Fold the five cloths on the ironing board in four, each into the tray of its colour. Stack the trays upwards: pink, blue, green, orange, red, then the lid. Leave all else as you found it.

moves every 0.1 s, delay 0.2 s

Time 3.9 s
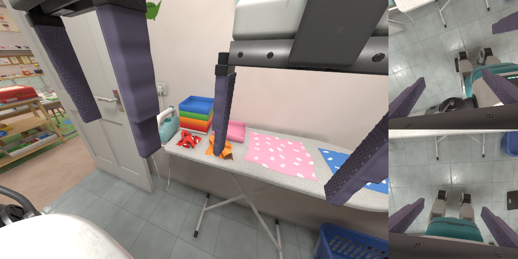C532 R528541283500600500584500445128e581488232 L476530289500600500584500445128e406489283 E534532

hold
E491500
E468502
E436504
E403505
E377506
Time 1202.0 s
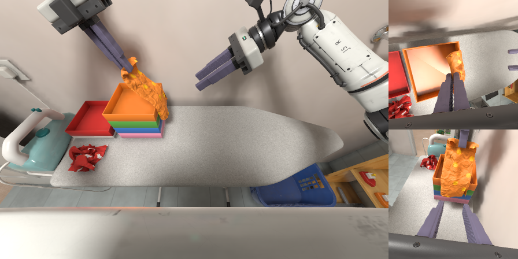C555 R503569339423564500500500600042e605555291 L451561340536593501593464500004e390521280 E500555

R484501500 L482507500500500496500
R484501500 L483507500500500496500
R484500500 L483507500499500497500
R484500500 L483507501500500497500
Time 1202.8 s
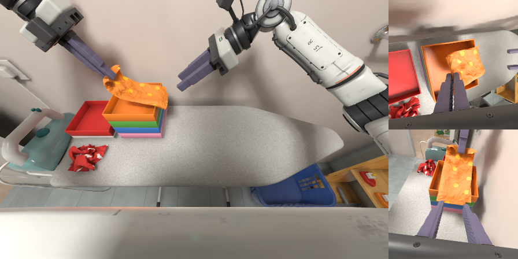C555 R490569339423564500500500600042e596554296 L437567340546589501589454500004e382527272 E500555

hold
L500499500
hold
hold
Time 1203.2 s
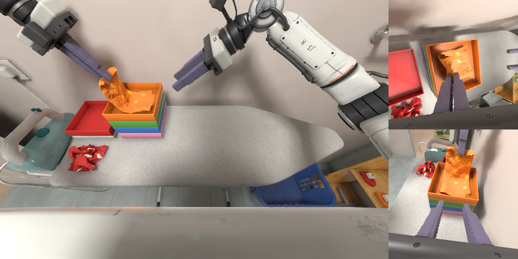C555 R488570339423564500500500600042e595554296 L435568340547588501588453500004e381528271 E500555

hold
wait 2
R493501500
R485502500 L500500500500500501500
R479503500
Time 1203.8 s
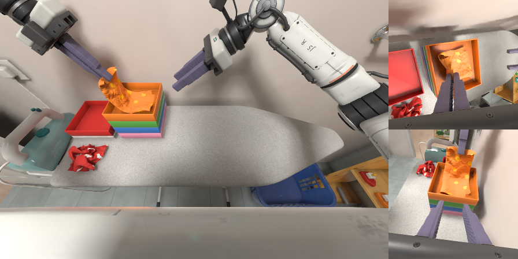C555 R486570339423564500500500600042e594554297 L435568340547589501589453500004e381528271 E500555

R478503501 L499500500500500501500
R478504501 L499500500500500502500
R478505500
R477506500499500500500 L500500500500501502500
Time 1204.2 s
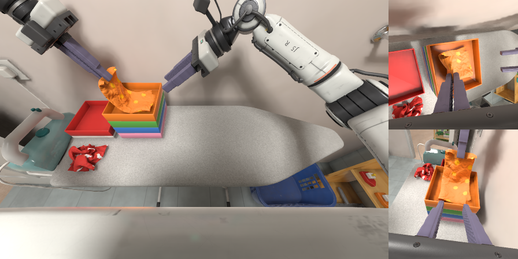C555 R476572340423564500499500600042e587554299 L435568340544590501590456500004e381527272 E500555

R475507500
R475507500 L500501500500500502500
R475507500
R476508500 L500500500500500502500
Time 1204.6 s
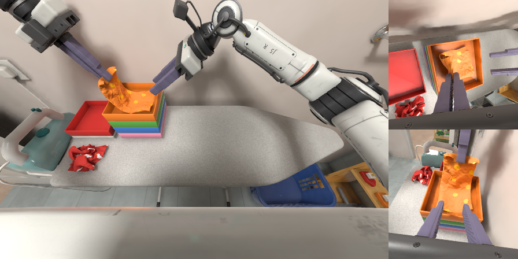C555 R467574339423564499499501600042e579554301 L435568340542591500591458500004e382527272 E500555

R476509500 L499500500500500503500
R476509499 L499500500500500503500
R476510499 L500500500500500503500
R477511500 L500501499500500504500
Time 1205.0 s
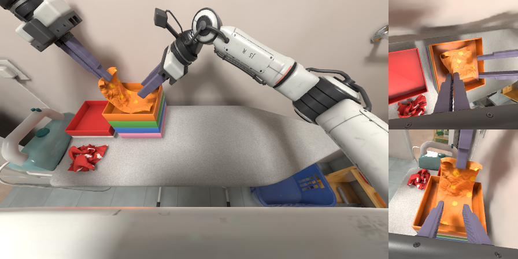C555 R455579339423564499499501600042e570555303 L435568340538592500592462500004e382526273 E500555

R479511500 L500501499500500504500
R481511499 L500501500500500504500
R483512500 L500501500500500505500
R486513500 L500501499500500507500
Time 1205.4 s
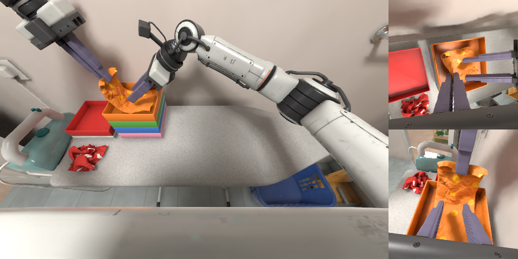C555 R447583339423564499499501600042e562556303 L435568340533594500594467500004e383525274 E500555

R489513500 L500501499500500507500
R494508500 L500501500500500505500
R498503500
hold
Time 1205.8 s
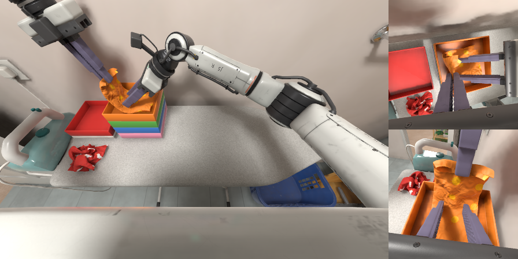C555 R442588339423564499499501600042e557558302 L435569340524597500597476500004e385523275 E500555

hold
R500501500
R500502501501500500500
R500502501
R500501500
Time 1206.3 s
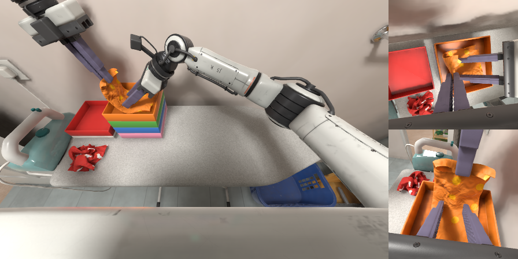C555 R442588339423564500500500600042e557558302 L435569340524597500597476500004e385523275 E500555

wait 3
R499501500
hold
R499501500
R499501500
hold
R499502500
hold
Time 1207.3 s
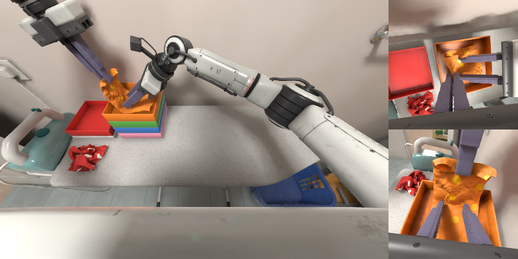C555 R441589339423564500499500600042e557558302 L435569340524597500597476500004e385523276 E500555

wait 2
L500499500
L502499500500500502500
L504498500500500504500
L504498500500500504500
L504498500500500504500
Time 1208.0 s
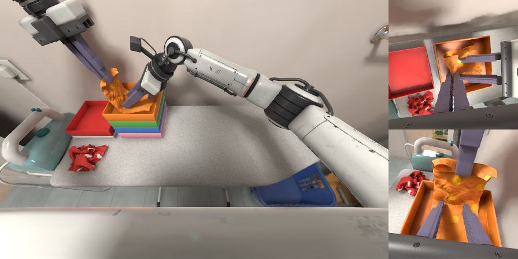C555 R441589339423564500499500600042e557558302 L436568340522598500598478500004e386523276 E500555

L504499500500500504500
L504499500500500504500
R499502500500500499503 L504498500500500504500
L504498500500500504500
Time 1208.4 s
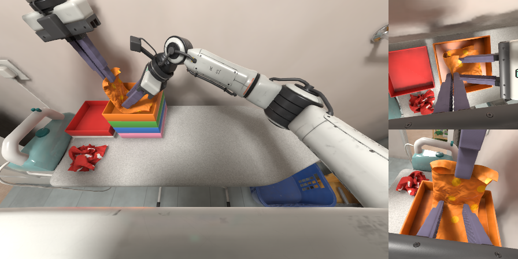C555 R441589339423564500499500600042e557558302 L437568340516599500599484500004e388521278 E500555

R500502500 L505499500499500504500
L505501500499500503500
R500502500500500500497 L505501500500500503500
L504500500500500503500
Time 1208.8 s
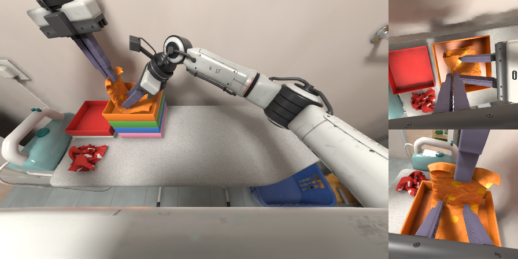C555 R441589339423564500500500600045e556558302 L440567340510600500600490500004e391519280 E500555

L505500500500500503500
R500502500500500500509 L505500500500500503500
L504500500500500503500
L505500500500500503500
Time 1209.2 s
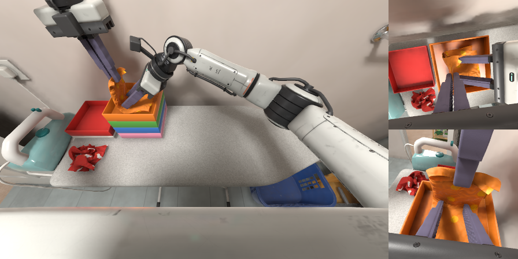C555 R441589339423564499499500600042e557558302 L442568340506600500600494500004e393518282 E500555

L505501500500500503500
L505501500500500503500
L505500500500500503500
L505500501500500503500
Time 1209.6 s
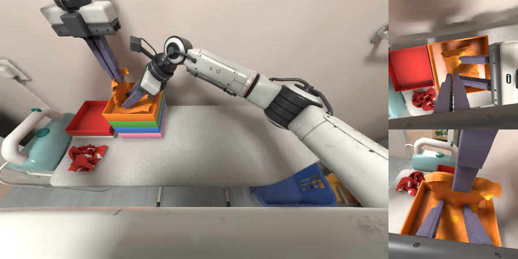C555 R441589339423564500499500600044e557558302 L444568340502600500600498500004e396517284 E500555

L504501501500500503500
L504501500500500503500
L505500500500500503500
L505500500500500502500e506494502
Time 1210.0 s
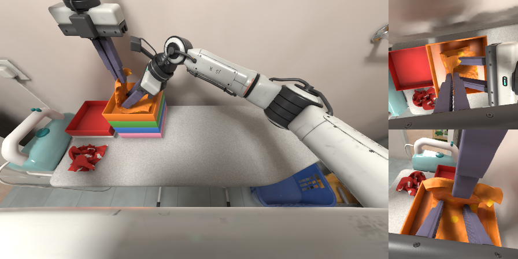C555 R441589339423564500499500600044e557558302 L446568340496600500600504500004e398516286 E500555

L505501500500500502500
L505502500500500502500
L505502500500500502500
L505502500500500502500
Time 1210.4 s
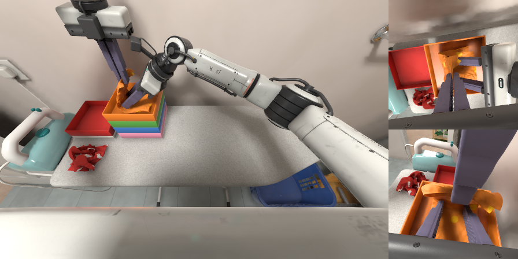C555 R441589339423564500499500600044e557558302 L448569340493600500600507500004e401515287 E500555

L505501500500500502500
L505501500500500502500
L505502501500500502500
L504502500500500502500
